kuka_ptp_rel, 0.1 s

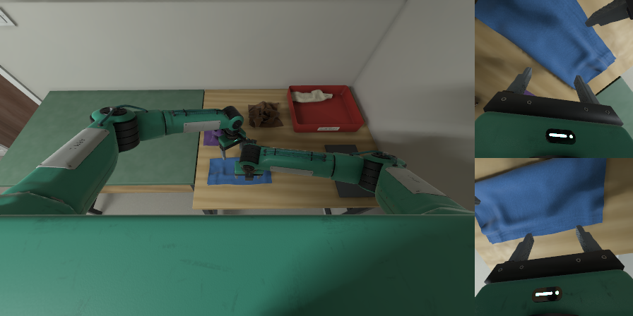R joints 46 24 -88 99 41 -79 78, 463 -46 62, 11 0 -99, 0 -100 0, 85. L joints 65 12 -100 69 77 -71 -86, 577 21 74, -12 0 -99, -55 83 7, 85. Torso joints 821. Base. Head 0 60. Camera 123 0 815, 50 0 -87, 0 -100 0

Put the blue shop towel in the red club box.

R: PTP_REL {A1 -0.06, A2 -0.48, A3 -0.16, A4 -0.25, A5 -0.57, A6 0.01, A7 0.33}
L: PTP_REL {A1 0.50, A2 -0.94, A3 -1.14, A4 -0.99, A5 1.02, A6 0.40, A7 -3.46}
